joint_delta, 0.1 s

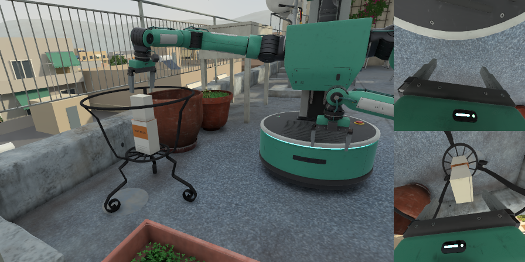R joints 121 69 -122 71 90 -92 94, 578 -683 546, -2 -19 -98, 100 -9 -1, 110. L joints 46 30 -79 129 52 -102 91, 341 69 291, 0 0 -100, 0 100 0, 110. Torso joints 115. Camera 1353 28 693, -82 -47 -34, -48 88 -5

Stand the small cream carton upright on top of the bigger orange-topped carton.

R558532510575487435538500 L500500500500500500500500
